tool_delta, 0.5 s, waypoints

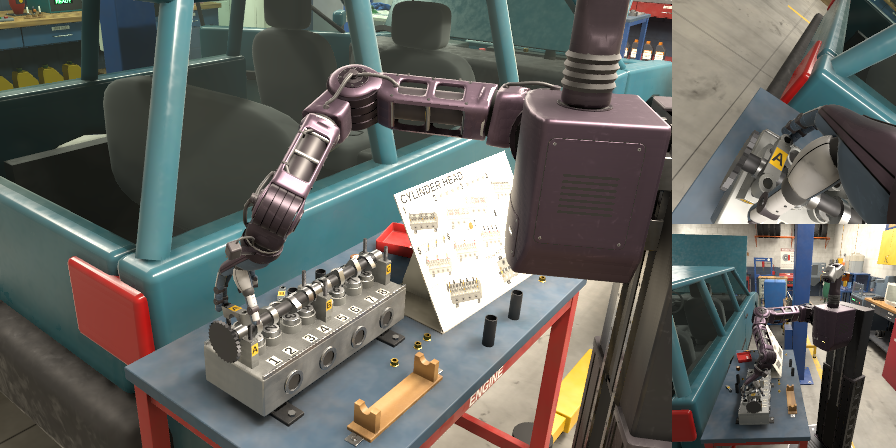R -147 569 907, 4 98 -21, -68 17 71, 79, tips 13 -7 104, 20 85 105, 6 85 106, -9 34 55, -18 33 50. Base. Camera 1559, 1 41 91, 100 -2 0

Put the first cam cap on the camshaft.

R504499501501482503501t500500500i500500500m500499500r500500500l500500501 B500500500
